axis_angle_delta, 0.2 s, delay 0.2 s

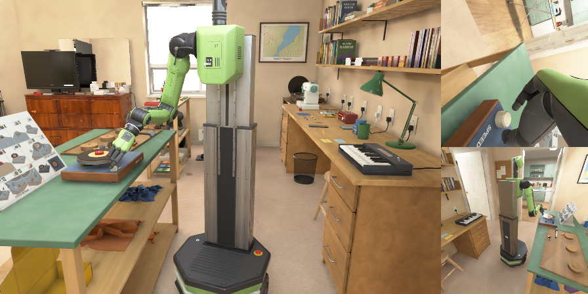R 435 -307 78, 21 -52 -83, 92 39 -1, 21, tips 15 22 124, 15 72 126, 6 43 74, -10 40 66. Base. Camera 1380 491 475, -90 -33 -27, -34 94 0

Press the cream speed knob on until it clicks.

position: 0.0 0.0 -1.3; rotation: 0.22 -0.07 0.97 0.3; thumb: 0.0 0.0 0.0; index: 0.0 0.0 0.0; middle: 0.0 0.0 0.0; ring: 0.0 0.0 0.0
